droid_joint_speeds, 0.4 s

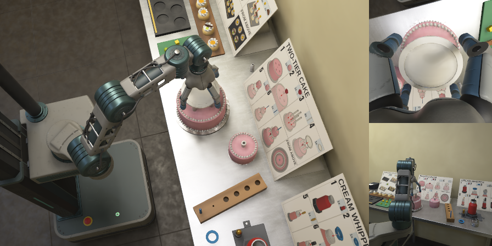R joints 51 -72 29 68 -3 83 -10, 580 40 989, 0 1 -100, 83 55 0, 154, tips 0 -86 157, 87 0 158, 0 87 158, -87 0 157. Torso joints 527. Base. Camera 471 -631 2286, 2 40 -92, 97 -21 -7

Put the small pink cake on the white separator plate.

[-0.56, 0.88, -0.28, 0.01, -0.28, 0.28, -0.06, 0.20, 0.000, 0.022, 0.001, -0.020, 0.000, 0.001, 0.000, -0.017, 0.001, 0.019, 0.000, 0.000, -0.002, 0.000, 0.000, 0.000]
